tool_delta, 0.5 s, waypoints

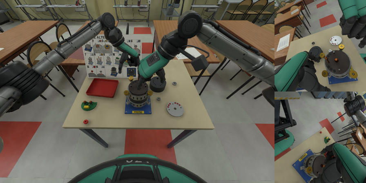R 54 295 274, 14 97 18, -96 18 -22, 59, tips 14 -3 125, 15 97 126, 6 44 75, -10 40 66, -21 39 60. L -38 331 402, -11 96 -25, -95 -18 -25, 58, tips 15 3 125, 15 -97 126, 7 -43 74, -10 -40 66, -22 -39 60. Base. Head 0 48. Camera 1366, 0 78 63, 100 0 0

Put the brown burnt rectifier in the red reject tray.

R494508553499501501499t500500500i500500500m501500499r500500500l499500500 L500498530t501501500i500500500m500500500r500500500l500500500 B500500500 E501500
